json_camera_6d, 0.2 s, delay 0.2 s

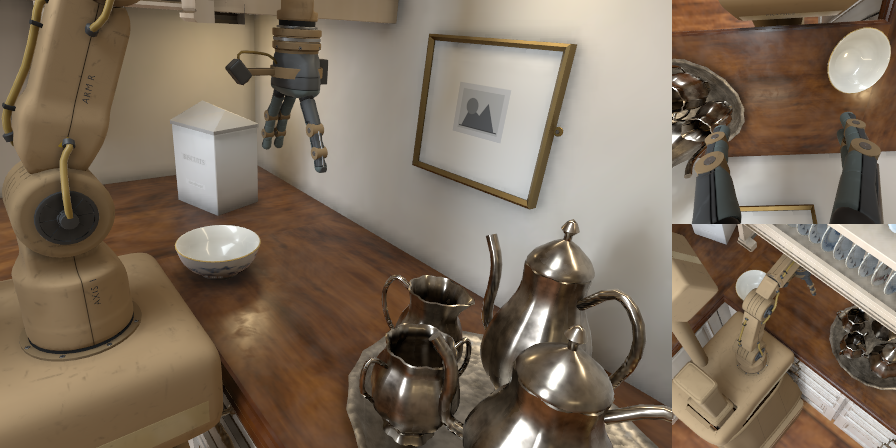R -56 -99 612, -6 91 41, -58 -36 73, 106, tips 0 -63 122, 10 62 123, -10 62 123. Camera 1341, 6 -91 -41
{"arm": {"position": [-0.056, -0.099, 0.612], "rotation": [-0.814, 0.193, -0.547, -0.578, -0.361, 0.732], "gripper": 0.106, "thumb": [0.000, -0.063, 0.122], "index": [0.010, 0.062, 0.123], "middle": [-0.010, 0.062, 0.123]}}

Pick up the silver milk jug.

{"arm": {"position": [-0.050, -0.091, 0.609], "rotation": [-0.871, 0.226, -0.436, -0.490, -0.325, 0.809], "gripper": 0.092, "thumb": [0.000, -0.051, 0.122], "index": [0.010, 0.051, 0.123], "middle": [-0.010, 0.051, 0.123]}}
